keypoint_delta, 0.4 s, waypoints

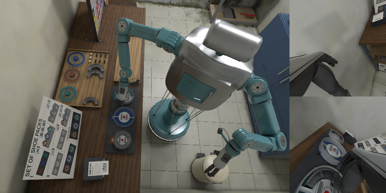R -46 1139 477, 2 99 -13, -29 -12 -95, 2, tips 17 34 106, 19 57 108, 6 44 63. L 429 906 66, 0 100 0, 52 0 86, 96, tips 15 12 123, 21 -106 124, 4 -106 125. Base. Camera 1176, 8 90 42, 100 -9 0

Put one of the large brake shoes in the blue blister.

R500500500501501505499500496t500498500i499506500m500499509 L500500500 B500500500
